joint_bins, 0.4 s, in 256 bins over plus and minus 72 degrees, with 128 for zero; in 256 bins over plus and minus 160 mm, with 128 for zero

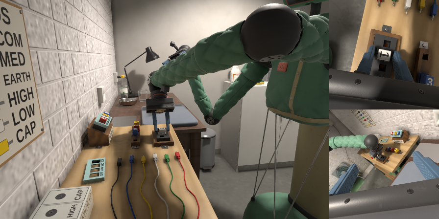R joints 19 29 34 132 -90 92 6, 583 -422 300, 64 73 -23, 63 -68 -38, 110. L joints 96 17 -108 96 -98 106 159, 766 26 50, 8 57 -82, 99 -14 0, 37. Torso joints 572. Base. Camera 947 764 320, -25 -94 -25, -97 26 -2

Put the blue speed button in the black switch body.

128 128 128 128 128 128 128 255 139 126 121 129 136 121 125 85 127 128 128 128
